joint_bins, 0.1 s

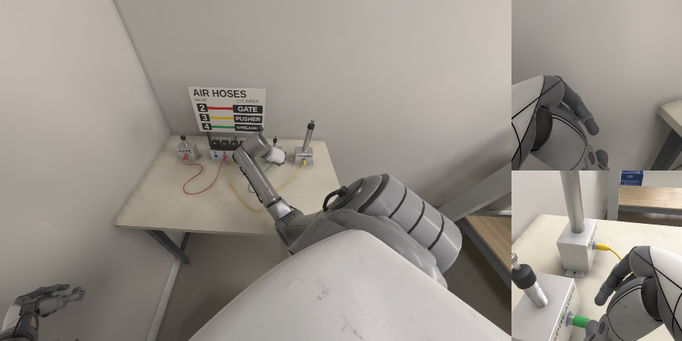R joints 16 11 12 97 -34 -109 131, 525 -539 879, 46 -31 -83, -74 -64 -17, 10, tips 17 32 123, 18 70 124, 7 47 79, -11 43 71. L joints -7 31 -21 135 -1 -74 87, 504 273 910, 37 -44 -82, -77 -64 0, 10, tips 17 -32 122, 18 -70 124, 7 -47 80, -11 -44 71. Torso joints 777. Base. Head -41 47. Camera 114 -52 1474, 51 -45 -74, -66 -75 0

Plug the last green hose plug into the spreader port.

127 126 127 133 126 125 126 25 128 128 128 128 128 128 128 128 128 128 128 128 128 128 128 128 128 128 128 26 128 128 128 128 128 128 128 128 128 128 128 128 128 128 128 128 128 128
